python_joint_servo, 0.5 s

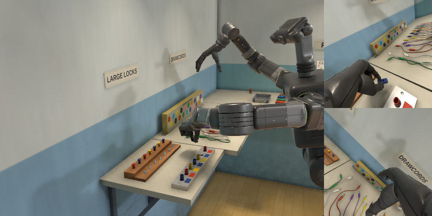R joints 118 60 -63 106 -96 102 -137, 480 -294 325, 0 0 -100, 100 0 0, 96, tips 15 -12 123, 21 106 124, 4 106 125, -13 107 122, -28 104 102. L joints 110 45 -111 113 73 -23 41, 504 37 68, -1 -35 -94, -73 64 -24, 3, tips 15 -34 125, 16 -59 126, 7 -44 67, -10 -42 59, -21 -41 53. Torso joints 177. Base. Camera 266 1295 583, 28 -92 -28, -96 -28 -4
right.servo_j([2.064, 1.042, -1.108, 1.849, -1.682, 1.785, -2.384])
right.gripper.move(0.096)
right.move_thumb(0.015, -0.012, 0.123)
right.move_index(0.021, 0.106, 0.124)
right.move_middle(0.004, 0.106, 0.125)
right.move_ring(-0.013, 0.107, 0.122)
right.move_little(-0.028, 0.104, 0.102)
left.servo_j([1.918, 0.787, -1.939, 1.964, 1.278, -0.399, 0.721])
left.gripper.move(0.003)
left.move_thumb(0.015, -0.034, 0.125)
left.move_index(0.016, -0.059, 0.126)
left.move_middle(0.007, -0.044, 0.067)
left.move_ring(-0.010, -0.042, 0.059)
left.move_little(-0.021, -0.041, 0.053)
torso.move(0.177)
base.move(0.000, 0.000, 0.000)

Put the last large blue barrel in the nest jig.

right.servo_j([2.058, 1.044, -1.110, 1.851, -1.684, 1.780, -2.384])
left.servo_j([1.965, 0.830, -1.986, 2.081, 1.052, -0.418, 0.577])
left.gripper.move(0.000)
left.move_thumb(0.017, -0.041, 0.123)
left.move_index(0.017, -0.051, 0.124)
left.move_middle(0.007, -0.044, 0.066)
left.move_ring(-0.010, -0.042, 0.058)
left.move_little(-0.021, -0.041, 0.054)
torso.move(0.179)
